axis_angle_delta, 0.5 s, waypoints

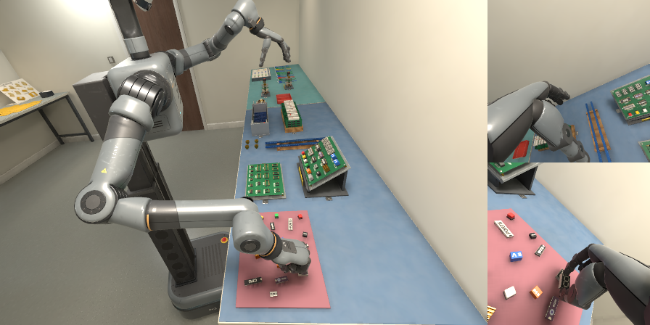R 360 -548 906, 0 0 -100, 99 -13 0, 11, tips 16 28 123, 25 67 125, 6 44 69, -13 40 61. L 551 95 1323, 0 0 -100, -100 0 0, 96, tips 17 13 122, 29 -106 123, 6 -107 125, -18 -107 121. Base. Camera 221 -877 1509, 11 82 -56, 97 -22 -12

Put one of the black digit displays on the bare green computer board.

right position: 3.1 12.5 0.2; rotation: 0.02 0.00 1.00 36.7; gripper: 0.0; thumb: 0.2 0.9 -0.2; index: -0.1 -0.8 -0.3; middle: 0.0 0.0 -0.5; ring: 0.0 0.1 -0.3
left position: 0.1 0.0 0.0
base: 0.0 0.0 0.0
